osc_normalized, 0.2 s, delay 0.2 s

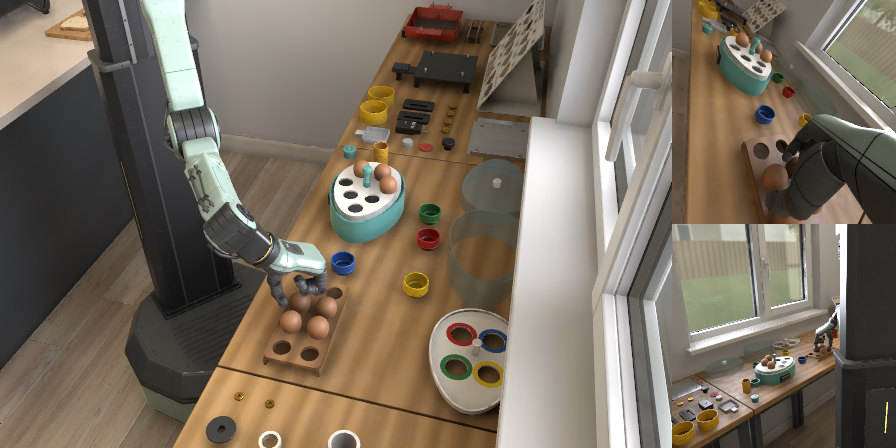R 639 -8 65, 0 0 -100, 14 99 0, 32, tips 19 21 149, 20 92 150, 8 53 89, -13 48 80. Base. Camera 1420 -423 957, -65 42 -63, 55 83 -1

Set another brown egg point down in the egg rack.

[0.001, 0.000, -0.009, 0.000, 0.000, 0.000, 0.67, 0.001, 0.011, 0.000, 0.001, -0.040, 0.000, 0.000, 0.000, 0.000, 0.000, 0.000, 0.000, 0.000, 0.000, 0.000]
